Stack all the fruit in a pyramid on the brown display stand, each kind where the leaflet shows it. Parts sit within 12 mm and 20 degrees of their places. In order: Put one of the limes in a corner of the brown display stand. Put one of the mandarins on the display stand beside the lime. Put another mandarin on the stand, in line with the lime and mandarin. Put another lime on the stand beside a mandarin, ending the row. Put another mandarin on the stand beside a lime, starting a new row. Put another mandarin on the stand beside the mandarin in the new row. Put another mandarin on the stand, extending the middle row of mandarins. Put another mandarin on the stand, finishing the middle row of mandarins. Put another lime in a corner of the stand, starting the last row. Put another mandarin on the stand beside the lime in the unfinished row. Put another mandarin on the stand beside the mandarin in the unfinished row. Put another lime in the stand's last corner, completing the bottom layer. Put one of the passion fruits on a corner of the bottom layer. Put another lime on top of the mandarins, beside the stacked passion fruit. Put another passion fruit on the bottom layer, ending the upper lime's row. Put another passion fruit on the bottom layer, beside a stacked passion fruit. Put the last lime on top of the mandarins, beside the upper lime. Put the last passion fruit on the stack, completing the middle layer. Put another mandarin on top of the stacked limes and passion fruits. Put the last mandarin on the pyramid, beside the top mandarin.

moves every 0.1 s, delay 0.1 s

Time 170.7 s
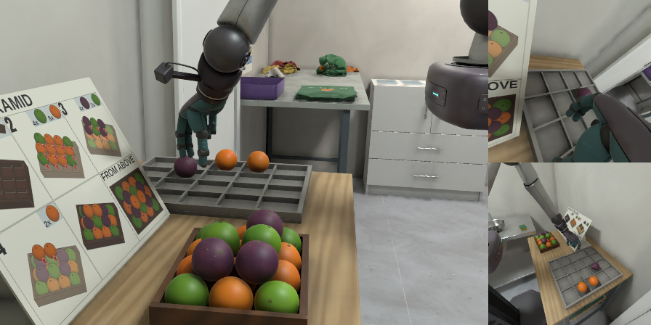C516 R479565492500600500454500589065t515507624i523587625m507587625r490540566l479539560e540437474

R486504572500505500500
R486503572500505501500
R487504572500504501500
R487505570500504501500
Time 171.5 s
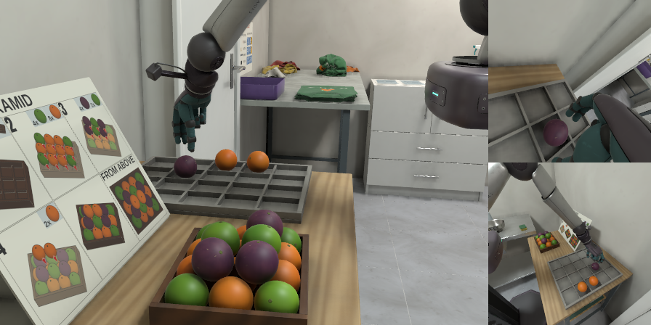C516 R470569535501600500462500593065t515507624i523587625m507587625r490540566l479539560e538447497

hold
hold
R501499501
hold
hold
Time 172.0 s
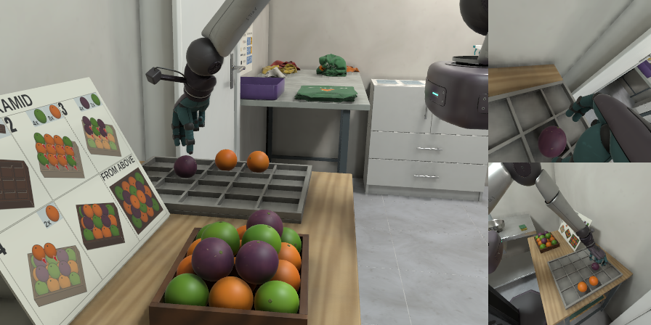C516 R469571539500600500463500593065t515507624i523587625m507587625r490540566l479539560e537451500

hold
hold
R501500499
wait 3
R501509499
R501519499
R501527499
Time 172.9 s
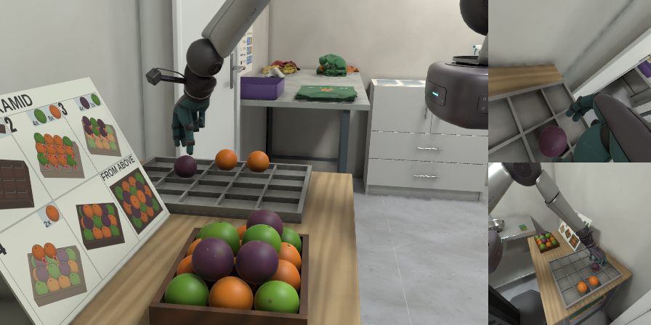C516 R470572539500600500463500593065t515507624i523587625m507587625r490540566l479539560e537451500

R501527500t500505500i500495500m500495500
R501522500500500500500i500498500m500498500
R501515500i500496500m500496500
R501509499t500504500
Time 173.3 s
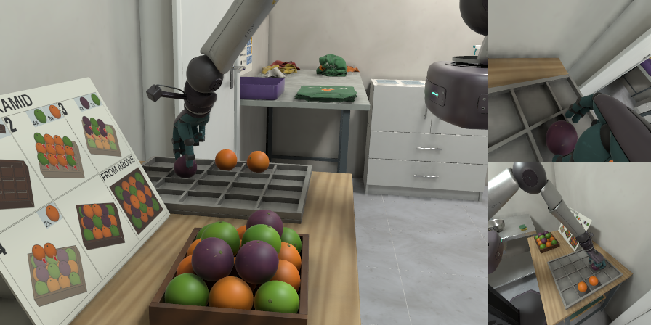C516 R469580539500600500463500593058t515511624i523584625m506584626r490540566l479539560e534457500

Rt500499500i501500500m500499500
Rt499500500i500499500m500499500
R501500500t500505500i500494500m500494500
Rt500511500i500488500m500488500
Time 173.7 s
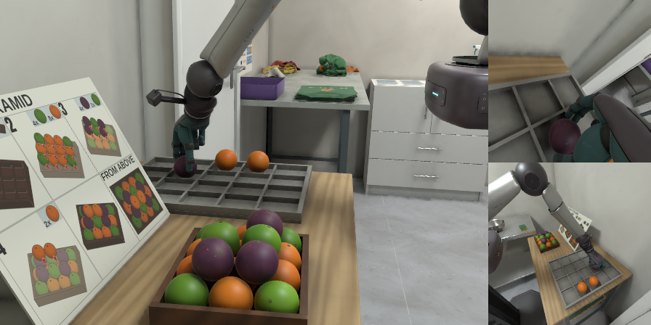C516 R469582538500600500463500593055t515512624i524582625m506582626r490540566l479539560e533459500

Rt500511500i500488500m500489500
Rt500504500i500501500m500500499
Rt501510498i499501499m500500498r500500498l500500498
Rt501514498i499500499m500499498r500500497
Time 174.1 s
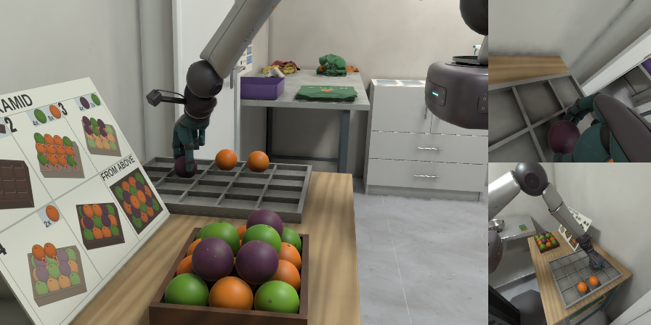C516 R469582538500600500463500593049t515513625i524578626m507578626r490540566l479539560e533459500

R501498500t501510498i499496499m500495498l501500497
R501492500t500510499i499492500m499491499r500500497e501495497
R501483500r500500497l501501497
R501471500m500493499
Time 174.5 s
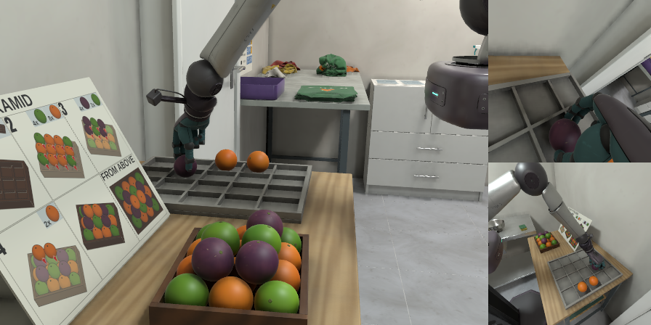C516 R469581538500600500463500593047t515516624i523578625m506578625r490540562l479539556e533459499

R501461500t500512498i500495499r500500497l500500498
R501457500l500500498
R501460500r500501497l500500498
R501473500
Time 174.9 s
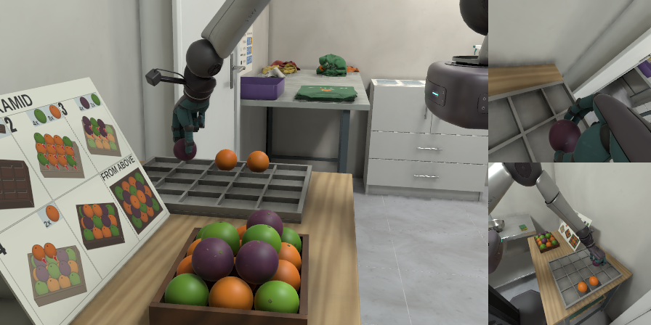C516 R469570538500600500463500593046t515516624i524577625m506578625r490540559l479540553e537451499

R501485500l500501498
hold
Rr500501499
hold
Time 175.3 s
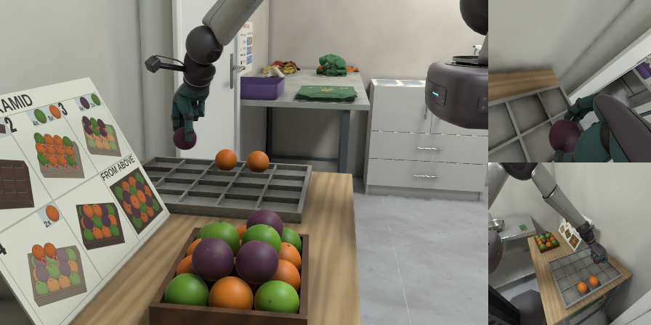C516 R469565538500600500463500593046t515516624i524577625m507578625r490541557l478541551e540447500

Rt501511499r499501499l500501499
R503499493
R506498480500499500500
R511497462500498500500
R515496445500497500500e499483467
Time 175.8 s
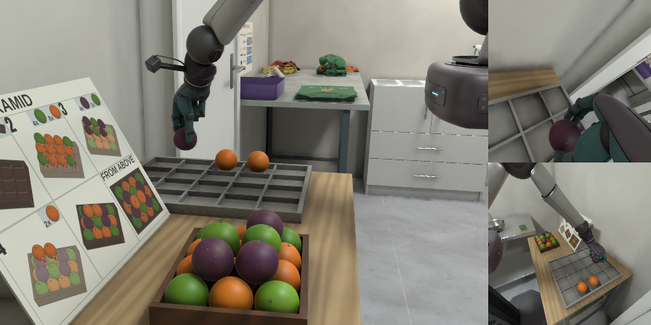C516 R470565535500600500463500593046t515516624i524577625m507578625r490542556l478541551e540446499

R518496433500496500500
R520496427500495500500
R521496426500494500500
R521496426500494500500
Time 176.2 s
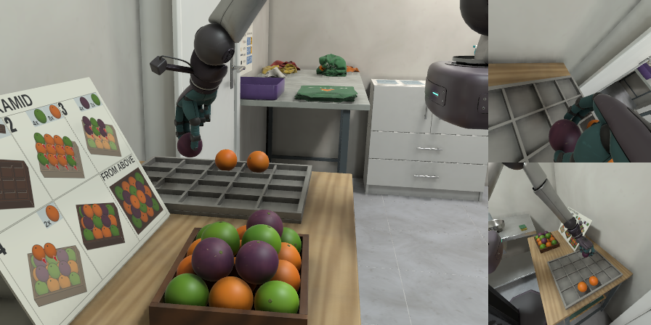C516 R475564515500600500459500591046t515516624i524577625m507578625r490542556l478542551e540440488

R521496426500494500500
R520496425500494500500
R521496426500494499500
R521496426500494499500
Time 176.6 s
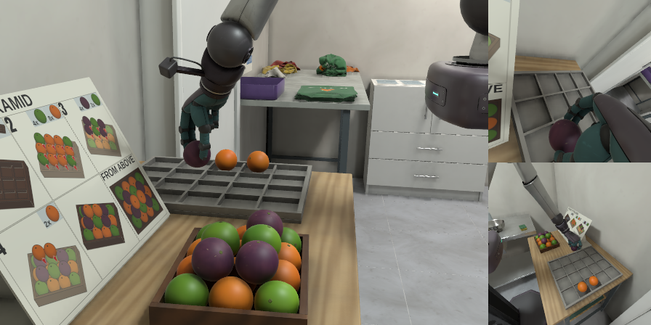C516 R481562491499600500453500588046t515516624i524577625m507578625r490542556l478542551e541435476

R521496426500494499500e506494465
R520496426500494500500
R521496426500494500500
R521496426499494500500
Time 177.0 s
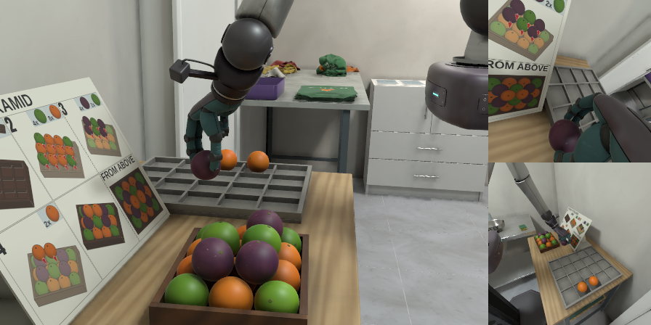C516 R487562467500600501447500585046t515516624i524577625m507578625r490542556l478542551e543433465

R521496426499494500500
R521497427499495500500
R520501429500495500500
R518508434500496500500
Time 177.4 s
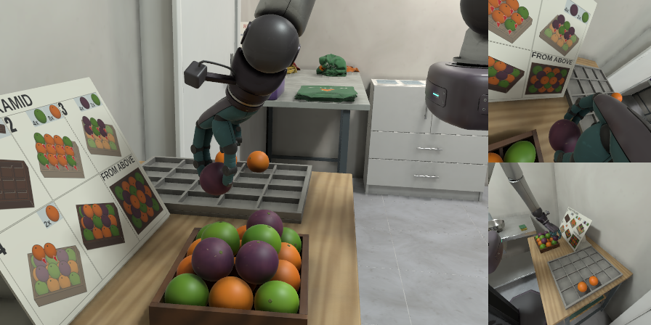C516 R493561446500600500442500582046t515516624i524577625m507578625r490542556l478542551e545433455

R515517447500497500500
R511525465
R507528482
R503525493499499500500
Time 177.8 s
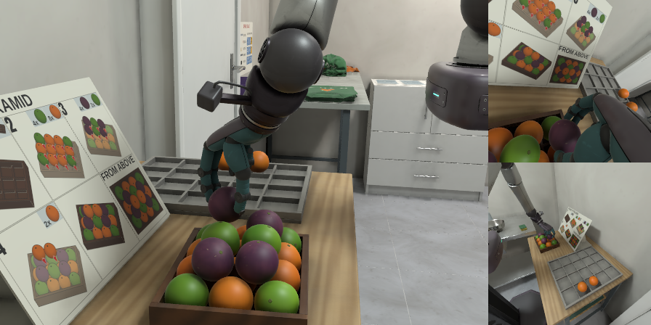C516 R498566427500600501439500580046t515516624i524577625m507578625r490542556l478542551e543438445

R501518498t500506500i500498500m500497500
R501511500t500499500i500499500m500499500
R502505501500500500500t500498500i500502500m500502500
Rt500496500i500504500m500504500
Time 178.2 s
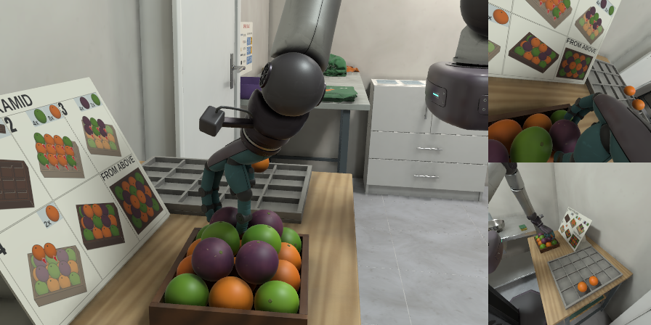C516 R498572426500600500439500579048t515514625i524578625m507578626r490542556l478542551e540443442

Rt500495500i500506500m500506500r500499502l500499501
Ri500505500r501497503l501498505
Rt500498500i500502500r500499506l500499504
Rl501498504
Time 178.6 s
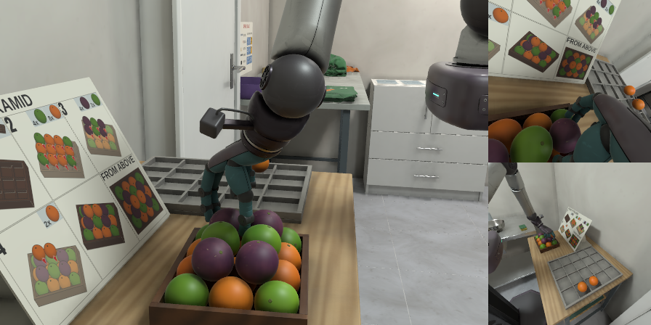C516 R498572426500600500439500579059t515509625i524584625m507584626r490540559l478540553e540444442

Rr500499503l501499504
Rr500500502l501499504
Rr500500502l500501503
R501499502r500501503l500500501
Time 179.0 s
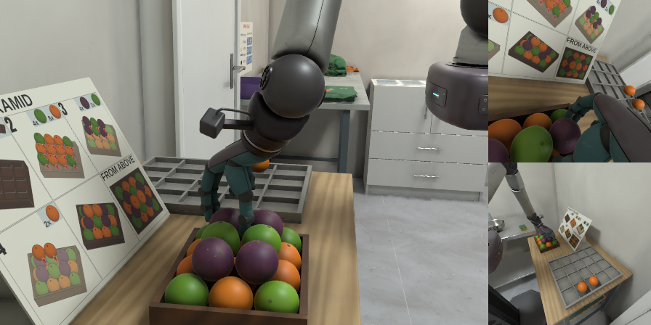C516 R498572426500600500439500579059t515509625i524584625m507584626r490540563l479539558e540444442

Rr500500502l500500501e501499497
hold
Rr500500501
hold
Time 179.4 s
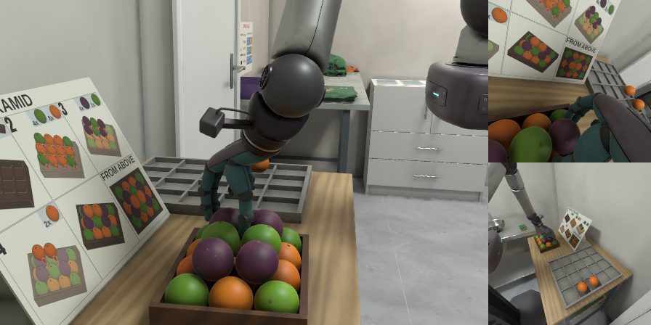C516 R498572426500600500439500579059t515509625i524584625m507584626r490540566l478539559e540443442

hold
R501485501
R502472505t500497500i500503500m500503500
R503465523500502500500
R506468545500505500500
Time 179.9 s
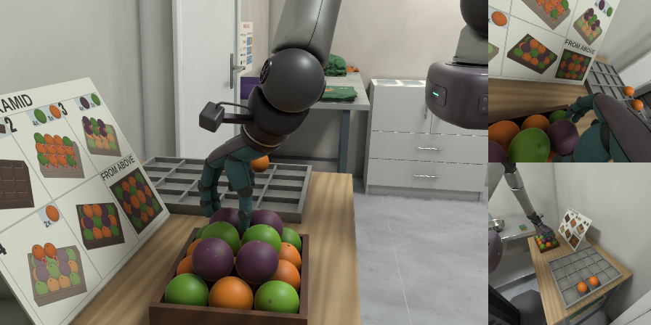C516 R498569426500600500439500579060t515509625i524584625m507585626r490540566l478539560e541441443

R508480564500508500500
R509490573500510500500
R510498576500511500500
R510501577500512500500
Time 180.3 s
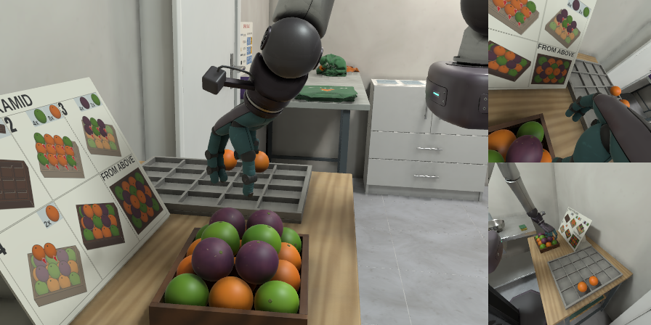C516 R500561442500600500444500583065t515507625i524587625m507587626r490540566l478539560e546432452

R511503578500513500500e503493526
R511504578500513500500
R511504577500514500500
R510504577500514500500
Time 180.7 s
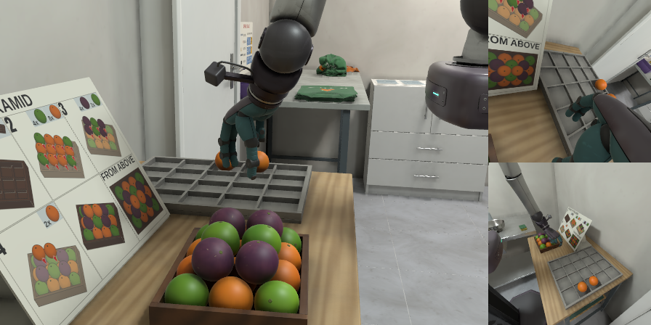C516 R502562464500600500454500589065t515507625i524587625m507587626r490540566l478539560e547429461

R510504577500515500500
R510504578500515500500
R511504578501514500500
R510504578501514500500
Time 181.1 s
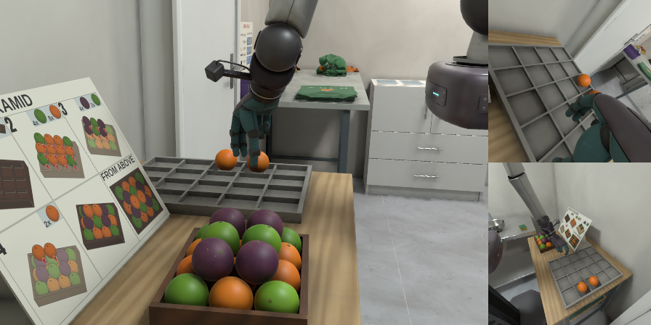C516 R505564491500600499471501596065t515507625i524587625m507587626r490540566l478539560e547429471

R510503577501514500500
R510503577500514500500
R510503577500513500500
R510504577500512500500
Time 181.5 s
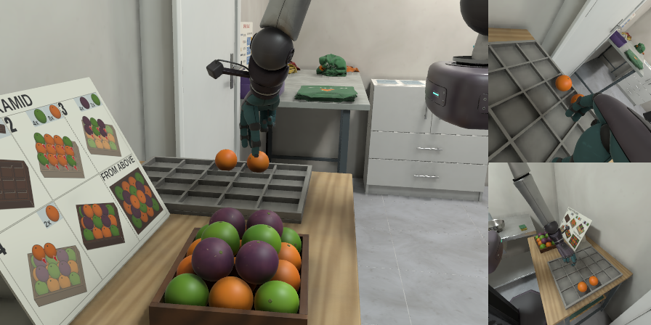C516 R508565515500600500486500599065t515507625i524587625m507587626r490540566l478539560e546431482

R510506576500511501500e498514534
R510508572500510501500
R508511559501508500500
R506513543501506500500
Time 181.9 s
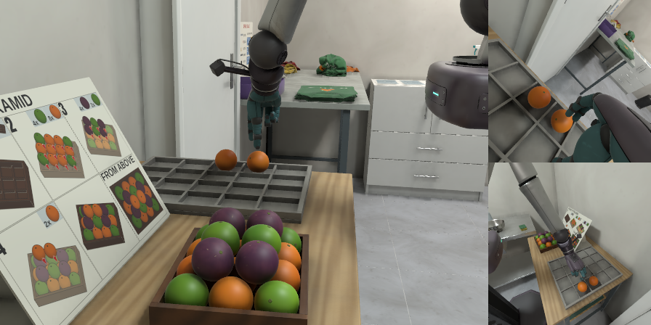C516 R511567540500600499499501600065t515507625i524587625m507587626r490540566l478539560e546435493

R504510525
hold
hold
hold
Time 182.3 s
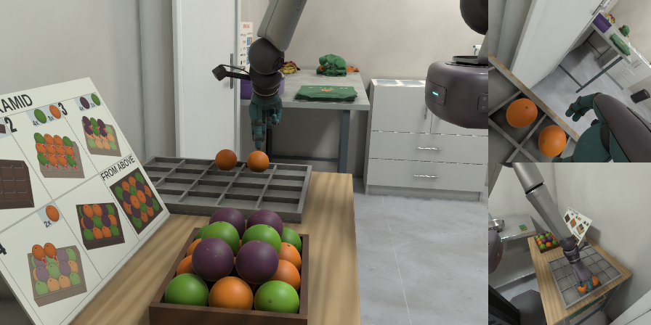C516 R513571551500600500504500600065t515507625i524587625m507587626r490540566l478539560e545440499

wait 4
R500500499
hold
hold
R501510499
R501520499
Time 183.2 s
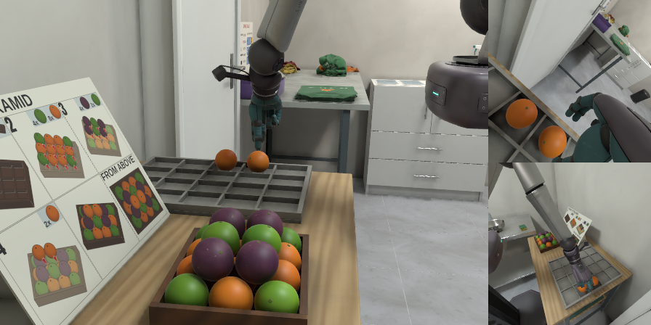C516 R512571551500600500504500600065t515507625i524587625m507587626r490540566l478539560e545440499

R501527499
R501527500t500504500i500495500m500495500
R501521500
R501516500t500504500
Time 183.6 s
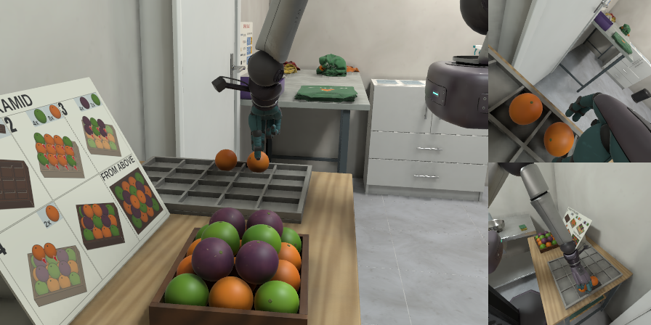C516 R512577550500600500504500600065t515507625i524586625m507587626r490540566l478539560e541445499

Rt500504500m500498499r500500499
Rt500501500r500500499
Rr500500501
Rt500505500i500494500m500494500r500500501
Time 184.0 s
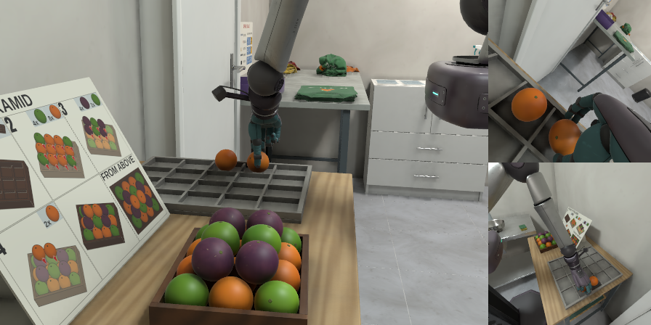C516 R512582551500600500504500600054t515512625i524582625m507582625r490540566l478539560e538449500

Rt500511500i500488500m500489501
Rt500511500m500489501
Rt500503500i499501500m500501500r500500499
Rt501509498i499501499m500500498r500500498l501501498
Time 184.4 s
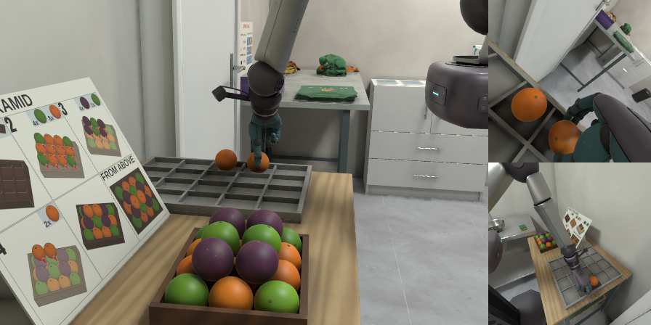C516 R512582551500600500504500600048t514513625i524576626m507576626r490540566l478539560e538449500

Rt502514498i499498499m499498498r500500497
R501499500t501511498r500500497l501500497
R501492500t501511498i499492499m500492498r500500497l501500497
R501484500t500511499r500500497
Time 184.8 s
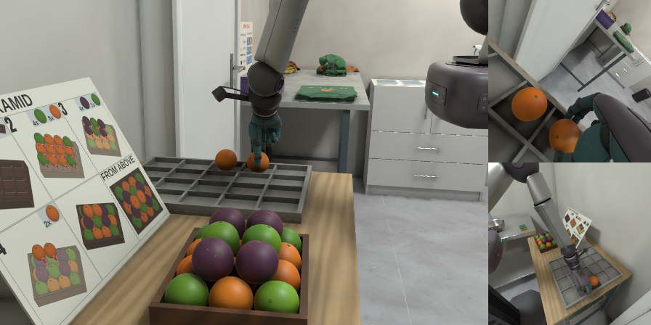C516 R512582550500600500504500600048t515516624i524579625m506579625r490540564l479540557e538449500

R501471500r500500497l500500498
R501461500r500500497l500500498
R501457500
R501461500m500494499r500501497l500501498
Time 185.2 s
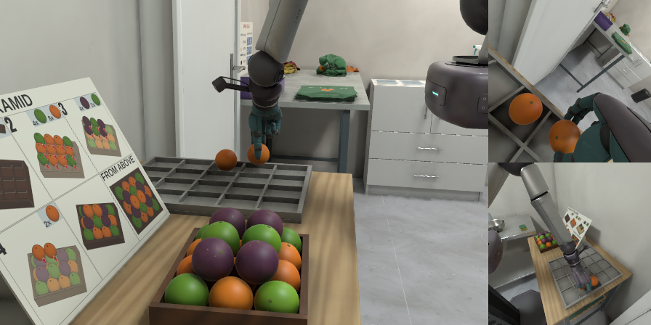C516 R512575551500600500504500600047t515515624i523577625m506577625r490540560l479539554e542443499

R501473499
hold
Rr500501499l500501499
R501498500
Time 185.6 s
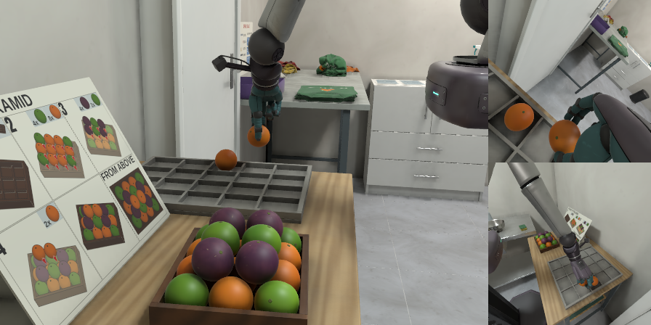C516 R512565550500600500504500600047t515515625i523577625m506577625r490541557l479540552e548436499

hold
Rr499501499l500501499
R500498493
R499497480500498500500
R498495462500496500500
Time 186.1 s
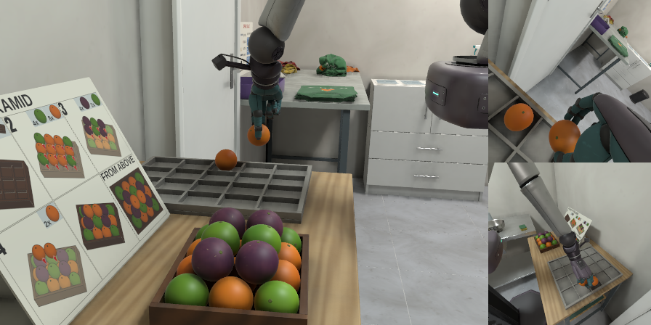C516 R513565551500600500504500600047t515515625i523577625m506577625r490542556l478542551e549435499

R497494445500494500500e498488469
R497492434500493500500e499486463
R496492428500492500500
R496492426500491500500
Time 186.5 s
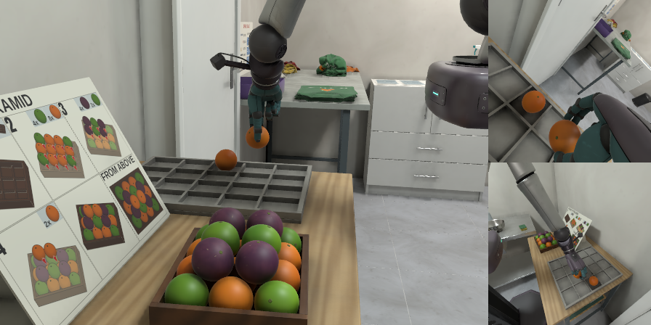C516 R511563536500600500499500600047t515515625i523577625m506577625r490542556l478542551e548432491

R497492426500490500500
R497492426499489500500
R497492426499489500500
R496492426499489500500
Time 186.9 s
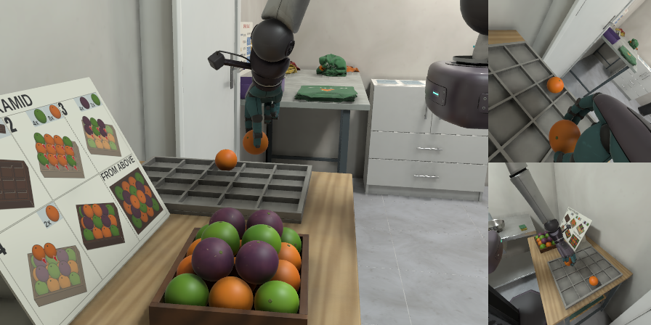C516 R510561512500600501488500599047t515515625i523577625m506577625r490542556l478542551e549428480

R496492426500488500500
R496492426500488500500
R496492426500488500500
R496492427500488500500
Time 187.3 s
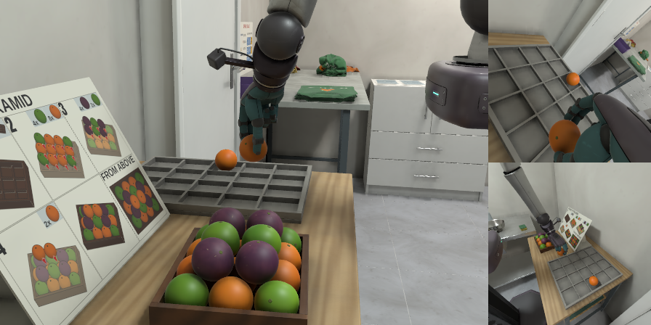C516 R508559489500600500476500597047t515515625i523577625m506577625r490542556l478542551e550426470

R496492427499488500500
R496492427499488500500e502501472
R497492426499488500500
R497492426500488500500
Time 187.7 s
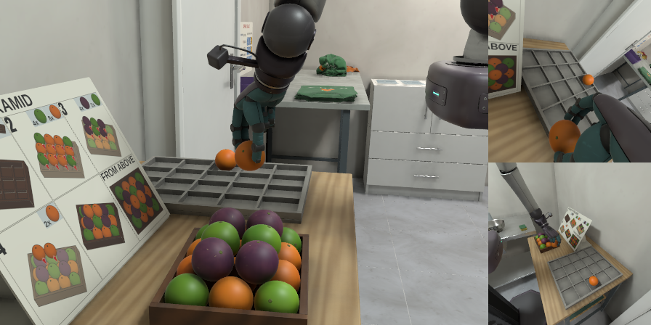C516 R506556465500600500463500593047t515515625i523577625m506577625r490542556l478542551e551425462

R497492426500489500500
R496491427500489500500
R496491427499490500500
R496492427499490500500
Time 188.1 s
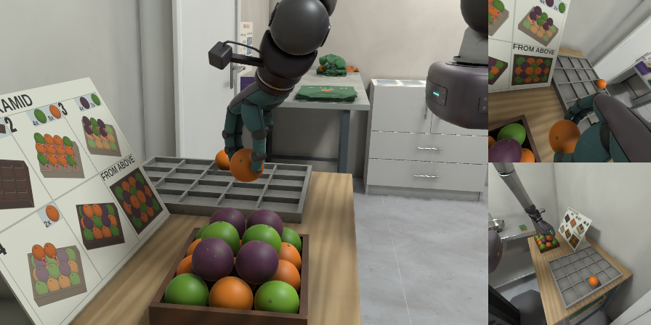C516 R504554442500600501452500588047t515515625i523577625m506577625r490542556l478542551e551427453

R496494427499491500500
R497498429500491500500
R497505435500492500500e493522466
R498514449t499512499i500495500r500501499
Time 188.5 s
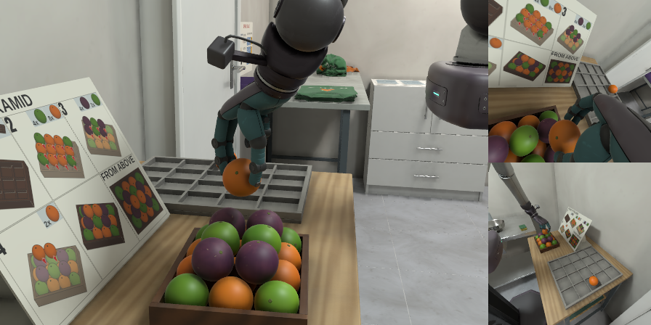C516 R502552418500600500443500582047t515515625i523577625m506577625r490542556l478542551e549431445

R499523467
R500526483
R501524494
R501517499t501506499i500497499m500497499
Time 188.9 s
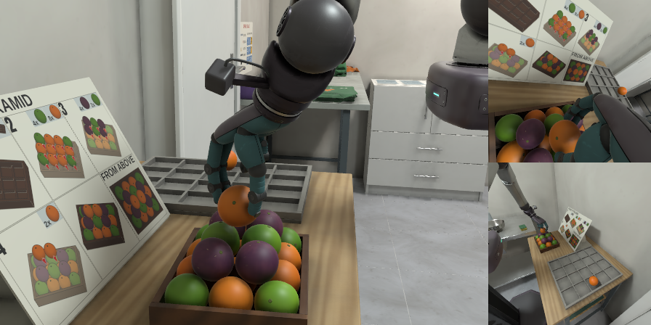C516 R502558405501600501439500580047t514515625i524577626m507578625r490543556l478542551e546439436

R501510501t501500500i499500500m500499500
Rt500498500i500502500m500502500
Rt500496500i500505500m500504500
Rt500495500i500507500m500506500r500499502l500499501
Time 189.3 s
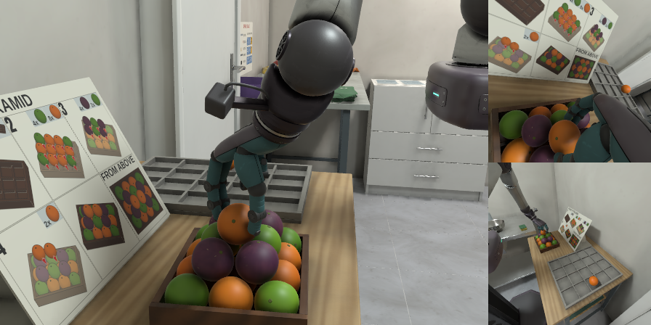C516 R501563404500600500439500580050t514513625i524578626m507578625r490543556l478542551e544442434

Rt501496500i500505500m500505500r500498506l501497503
Rt501499500i500502500m500502500r500499504l501498506
Rr500497504l501498505
Rr500499505l500500502
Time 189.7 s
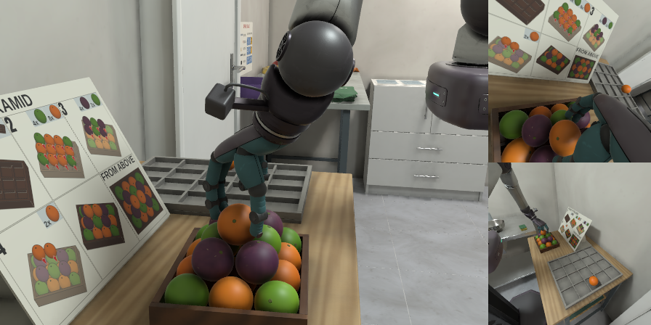C516 R501563404500600500439500579060t515509625i524584626m507584625r490541560l479540554e544442434

Rl500500502
Rr500501504
R502499502
Rl500500502
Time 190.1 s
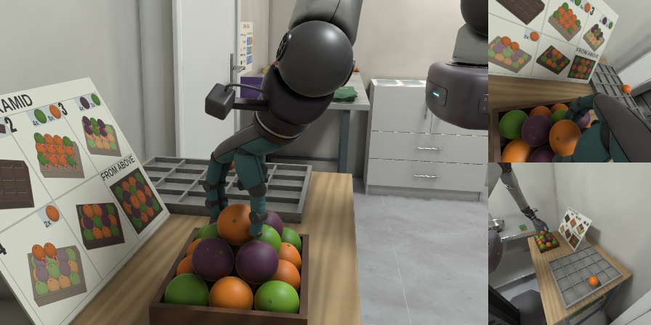C516 R501563404500600500439500579059t515510625i524584626m507584625r490540565l478539558e544442434

hold
hold
hold
R501485501l501500500
R501472506t500497500i500503500m500503500
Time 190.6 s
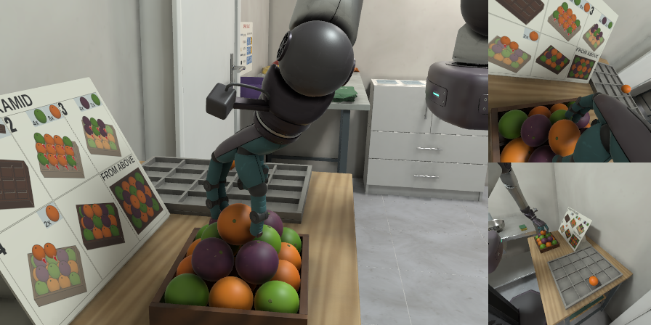C516 R502563404500600500439500579059t515510625i524584626m507584625r490540566l478539559e544442434

R500466524500501500500
R498470546500503500500
R497483565500505500500
R496494574500506500500
